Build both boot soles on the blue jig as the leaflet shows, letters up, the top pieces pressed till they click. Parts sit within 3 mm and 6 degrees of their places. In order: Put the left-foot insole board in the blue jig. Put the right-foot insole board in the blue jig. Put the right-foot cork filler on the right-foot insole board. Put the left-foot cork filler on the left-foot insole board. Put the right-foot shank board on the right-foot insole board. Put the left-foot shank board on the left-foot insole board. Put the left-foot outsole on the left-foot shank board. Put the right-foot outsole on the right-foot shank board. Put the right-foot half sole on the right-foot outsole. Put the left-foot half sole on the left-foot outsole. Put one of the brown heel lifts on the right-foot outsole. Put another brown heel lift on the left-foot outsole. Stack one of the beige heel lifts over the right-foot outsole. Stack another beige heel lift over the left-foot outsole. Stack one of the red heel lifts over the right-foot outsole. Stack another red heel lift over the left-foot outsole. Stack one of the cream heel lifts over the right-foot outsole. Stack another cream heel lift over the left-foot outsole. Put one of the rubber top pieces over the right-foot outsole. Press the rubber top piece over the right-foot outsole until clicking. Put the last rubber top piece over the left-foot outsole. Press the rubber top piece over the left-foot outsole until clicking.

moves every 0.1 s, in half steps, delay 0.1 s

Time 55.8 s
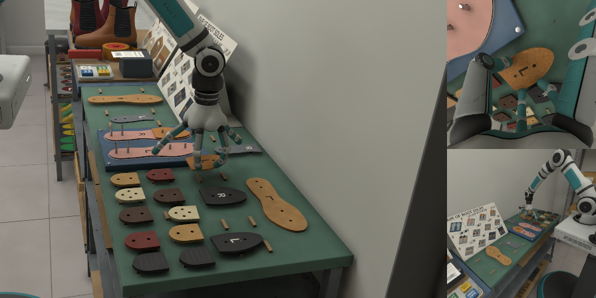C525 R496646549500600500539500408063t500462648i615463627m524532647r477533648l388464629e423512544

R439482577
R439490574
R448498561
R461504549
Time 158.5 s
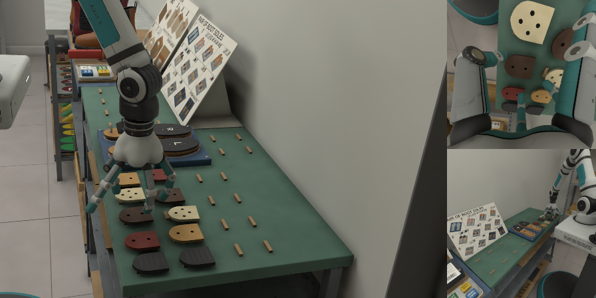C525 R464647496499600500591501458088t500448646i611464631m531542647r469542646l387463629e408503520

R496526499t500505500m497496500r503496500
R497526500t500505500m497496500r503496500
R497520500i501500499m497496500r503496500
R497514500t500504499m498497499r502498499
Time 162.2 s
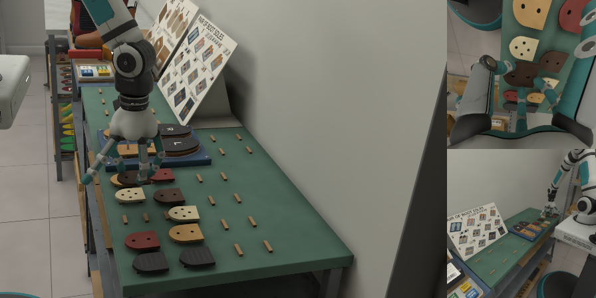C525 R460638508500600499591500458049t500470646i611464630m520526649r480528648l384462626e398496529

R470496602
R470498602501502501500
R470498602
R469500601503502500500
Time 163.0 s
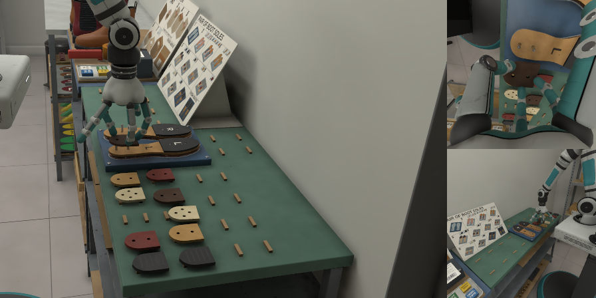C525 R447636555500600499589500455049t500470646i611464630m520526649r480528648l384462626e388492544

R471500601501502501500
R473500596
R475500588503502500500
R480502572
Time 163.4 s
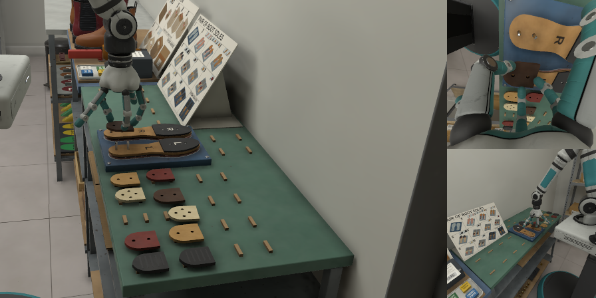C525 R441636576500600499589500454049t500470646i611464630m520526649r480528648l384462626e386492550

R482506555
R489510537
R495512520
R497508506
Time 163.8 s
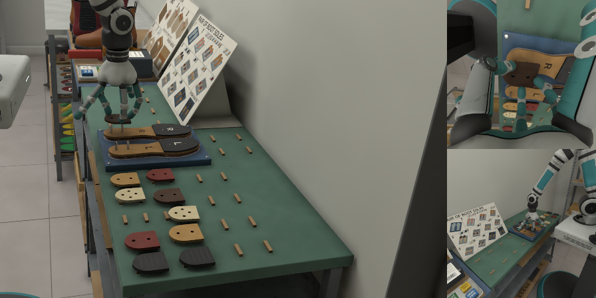C525 R438637589500600499588499453049t500470646i611464630m520526649r480528648l384462626e387493555

hold
hold
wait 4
R500498497
hold
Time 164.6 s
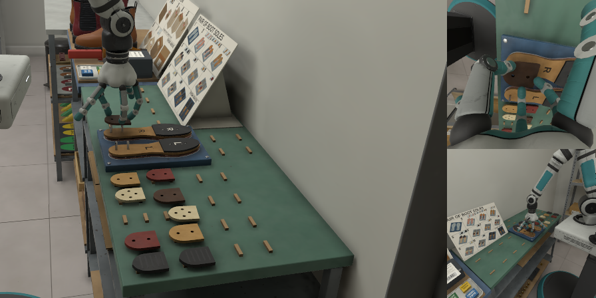C525 R438639590500600500589500453049t500470646i611464630m520526649r480528648l384462626e388494556

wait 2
R497500497
R497504497500502497500
R496506499500504494500
R496506499501504493500
R496506499
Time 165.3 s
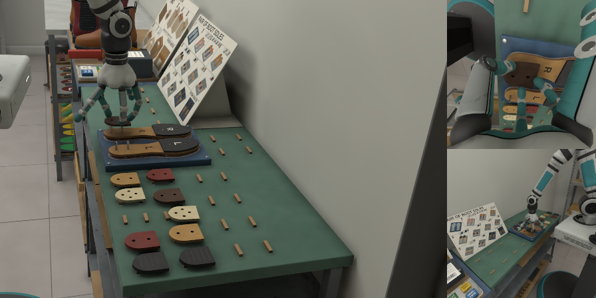C525 R438640590502600500588498452049t500470646i611464630m520526649r480528648l384462626e388494557

R497506497
R499506496
R500506497
R499508499
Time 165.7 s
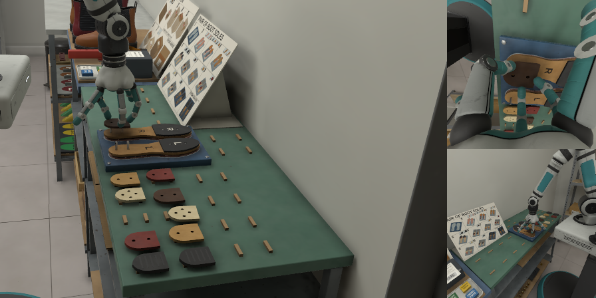C525 R437641590504600500587497451049t500470646i611464630m520526649r480528648l384462626e389494557

R499510499
R500512497
R500510497
R499510496
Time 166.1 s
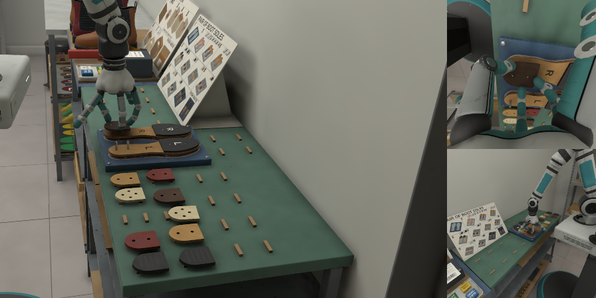C525 R437643590504600500587497451049t500470646i611464630m520526649r480528648l384462626e390495558

R499510496
R500510497
R500510497
R500508497500500497500
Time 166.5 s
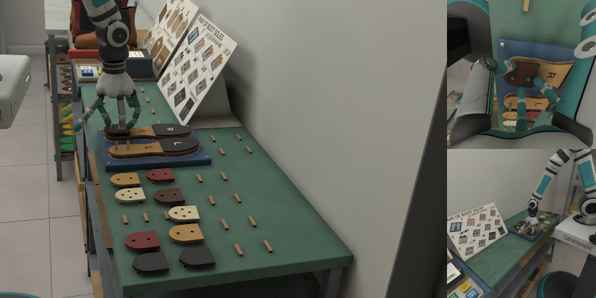C525 R437646590504600500587497451049t500470646i611464630m520526649r480528648l384462626e392496560

hold
hold
hold
Rt500501500m498498499r501498499
Rt500501500m500501500r500500501
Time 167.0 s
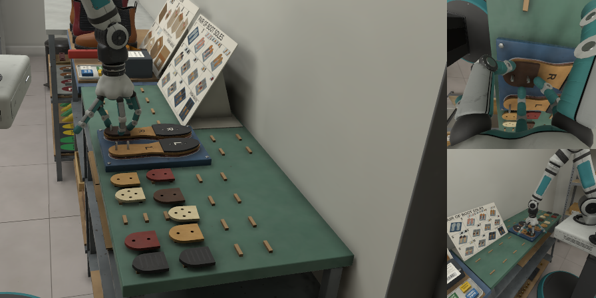C525 R437647590505600500587496451049t500470646i611464630m520526649r480528648l384462626e393496560

Rt500499500r500501500
Rm501501500r499502500
R499496499t500499500m501501500
R499492499t500498500m502502500r498502500
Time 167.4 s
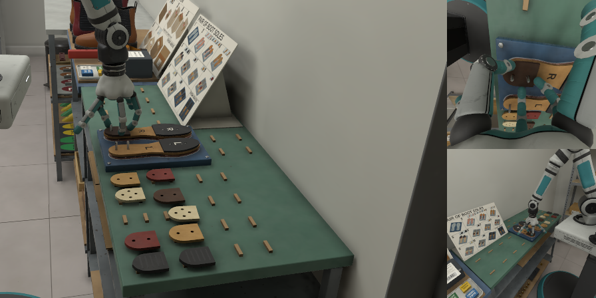C525 R437647590505600500587496451051t500469646i611464630m520527649r480529648l384462626e393496560

R497482497t500495500m503505500r497504500
R499472496t500491500m505507499r496505499l502501502
R504462487t500491500i500500501m504506498
R514456474t500494500l502501502
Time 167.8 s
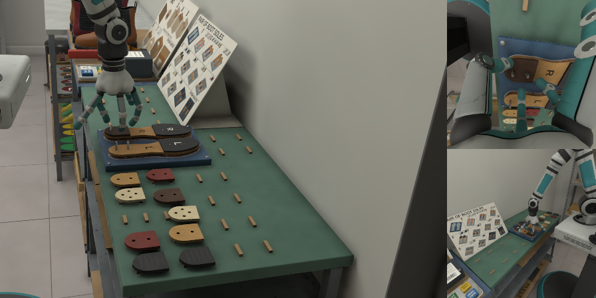C525 R437643590505600500587496451062t500462646i611464630m524532648r477533647l385463627e390495558

R528464449500500503500m501502499
R543476427i501499499
R550488415
R553496409499498501500
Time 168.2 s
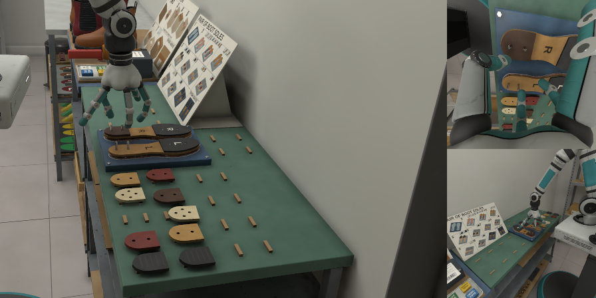C525 R444636578504600501587497451068t500458646i611464630m525534647r476534647l386463628e387493552

R554500407
R554500407
R553500406499498501500l501500501
R556498406
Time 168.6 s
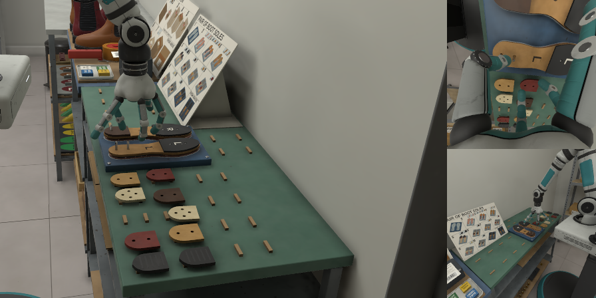C525 R456636559502600501588498452068t500458646i612463629m525534647r476534647l386463628e392493546

R556498406
R554500407499498501500
R554502407
R553504409
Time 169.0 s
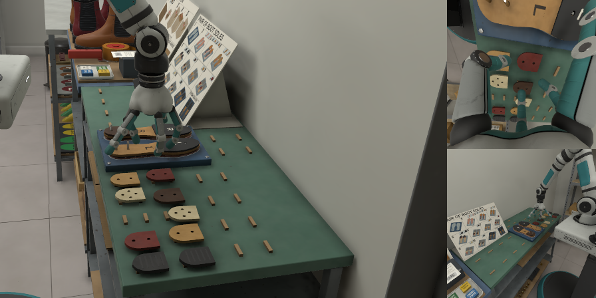C525 R468637539501600501589500454069t500458646i612463629m525534647r476534647l387463629e399496539

R549510413497500500500
R542518423
R533528443
R521534462
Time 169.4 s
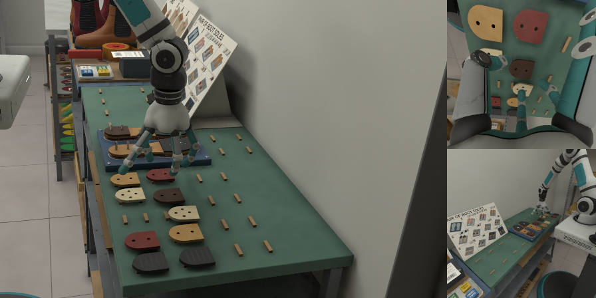C525 R478640522500600500589500454069t500458646i612463629m525534647r476534647l387463629e408501532

R510532482500498500500
R501524493
hold
R497502500
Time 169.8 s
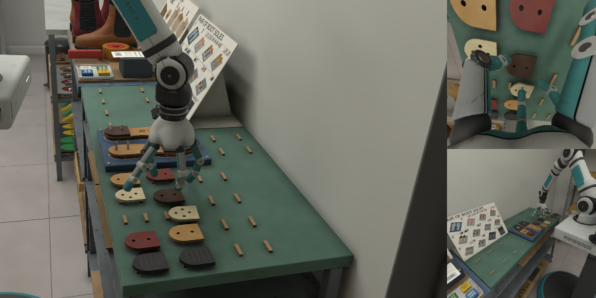C525 R480646518500600501589501454069t500458646i612463629m525534647r476534647l387463629e415506529

hold
hold
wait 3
R499498501
hold
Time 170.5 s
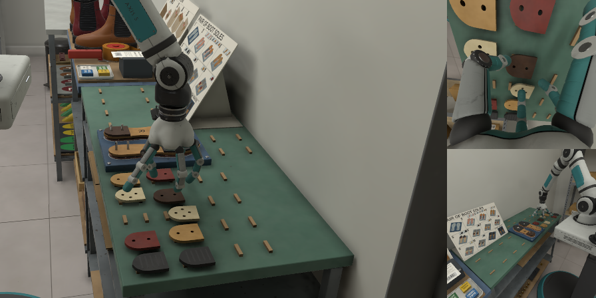C525 R480646518500600500589500454069t500458646i612463629m525534647r476534647l387463629e415506529

hold
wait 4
R499506499
R499514499
R499522499
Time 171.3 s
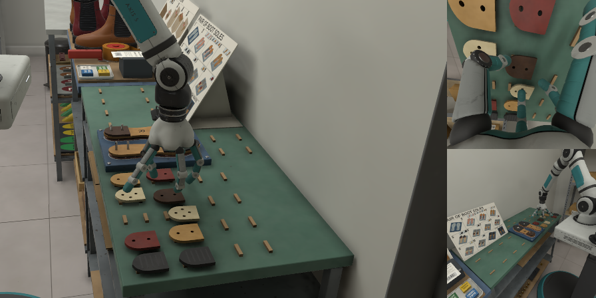C525 R480647518500600500589500454069t500458646i612463629m525534647r476534647l387463629e415506530

R497526500
R497526500
R499520501
R497514500
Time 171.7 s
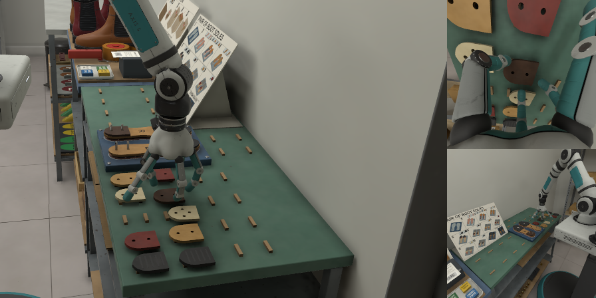C525 R480653518500600500589500454069t500458646i612463629m525534647r476534647l387463629e418509529

R499508499
R499504499
hold
hold
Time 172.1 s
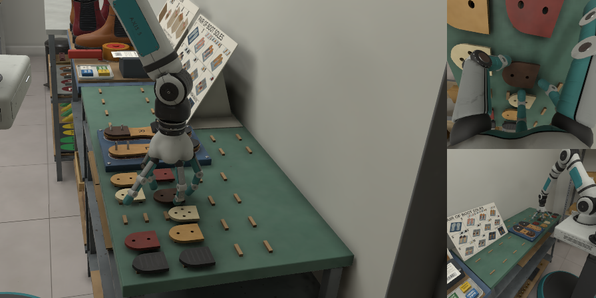C525 R480655518500600500589500454069t500458646i612463629m525534647r476534647l387463629e420510529

hold
Rt500513500i499501500m492489500r507490500l500500499
hold
Rl501500500
Rt500509500m495493499r504493499
Rt500510499m494492498r505492498
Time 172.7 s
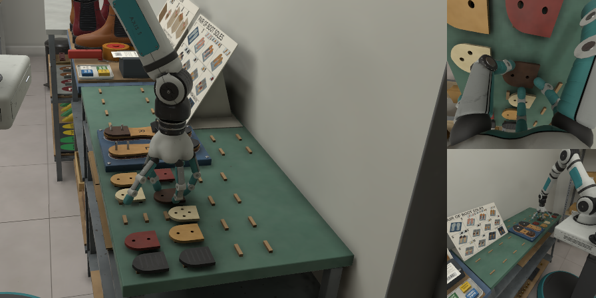C525 R480654518500600500589500454049t500469647i610464630m519526647r480528647l388464629e420510529

Rt500512498m491490497r507490497
Rt500514496m489487495r508487495
Rt500515493m488485492r510485493
Rt500517491m486483490r511484491
hold
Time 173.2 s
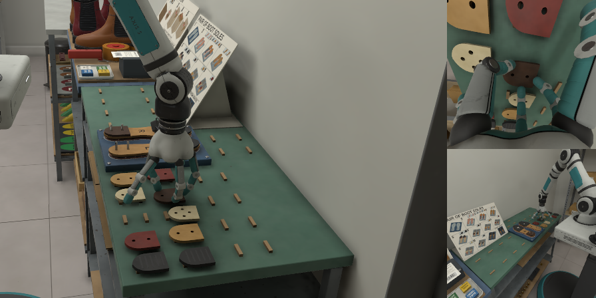C525 R480654518500600501589500455048t500469648i610464630m519525648r480527648l388463629e420510529

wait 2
R496500499
R496498499
R497496500
R497492500
R499488499
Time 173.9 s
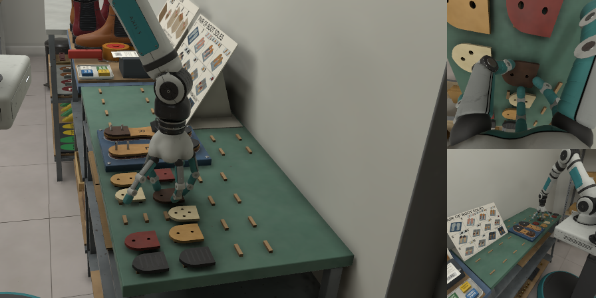C525 R480654518500600501589500454048t500468648i610464630m519525648r480526648l388463629e419510529

R499484499
R499478501
R496470504
R489456511
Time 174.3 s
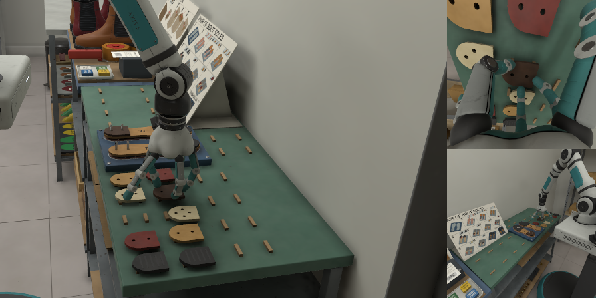C525 R480651519500600500589500454048t500468648i610464630m519525648r480526648l388463629e417508529

R479446524500502500500
R462446544
R448454564
R439468580
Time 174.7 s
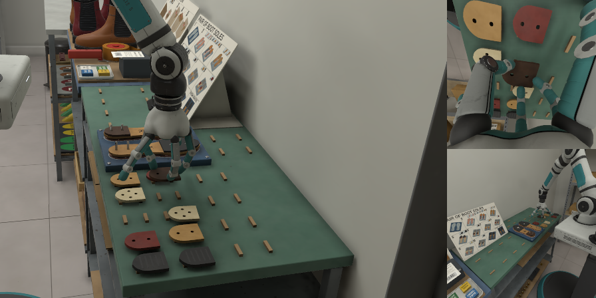C525 R475641524500600500589500454048t500468648i610464630m519525648r480526648l388463629e409501533

R433482586
R432492587
R433496586
R434498581
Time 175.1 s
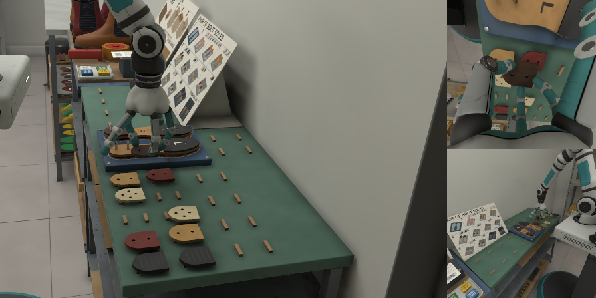C525 R462636542500600500589500454048t500468648i610464630m519525648r480526648l388463629e397495540

R439500577
R448502564
R460504550
R475510531501502501500
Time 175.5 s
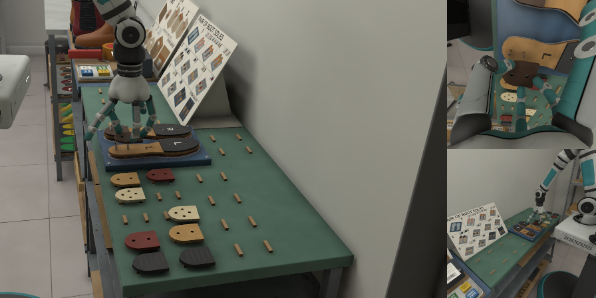C525 R450637559500600500589500454048t500468648i610464630m519525648r480526648l388463629e390493545

R486512514
R494508503
R497502500
hold
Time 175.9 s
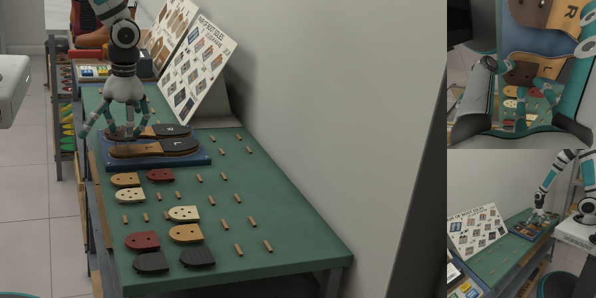C525 R446639564500600500588500453048t500468648i610464630m519525648r480526648l388463629e390493547

hold
R500498497
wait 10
R500502497
R500506497
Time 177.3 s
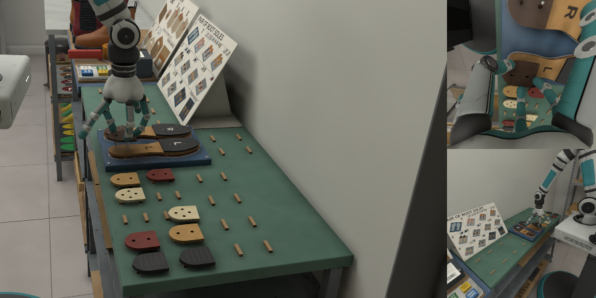C525 R446639564500600500588500453048t500468648i610464630m519525648r480526648l388463629e390493547

R500510497503500500500
R500510497
R499508496
R497506497
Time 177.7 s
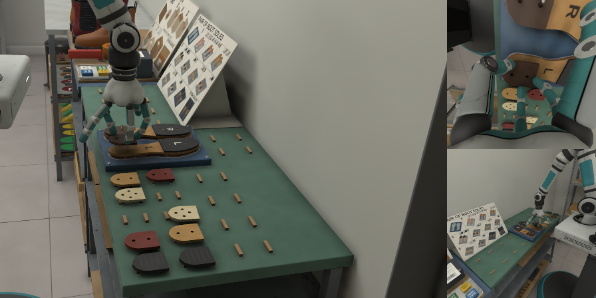C525 R446641563500600501588501453048t500468648i610464630m519525648r480526648l388463629e392494547

R499506499
R499508499
R499508499
R499510499
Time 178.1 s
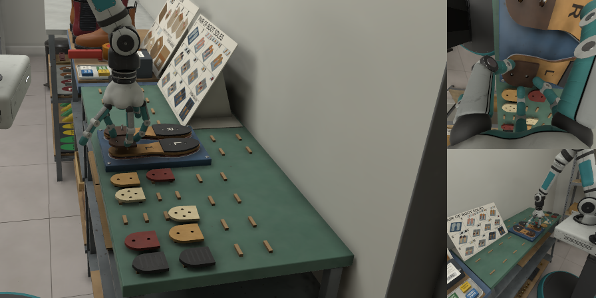C525 R446643563500600501588501453048t500468648i610464630m519525648r480526648l388463629e394494548

R500510497
R500510497
R499510499
R499510499
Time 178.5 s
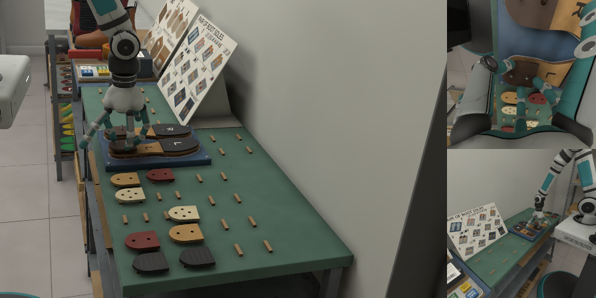C525 R446645563499600501588501453048t500468648i610464630m519525648r480526648l388463629e396495548

R499510499
hold
hold
hold
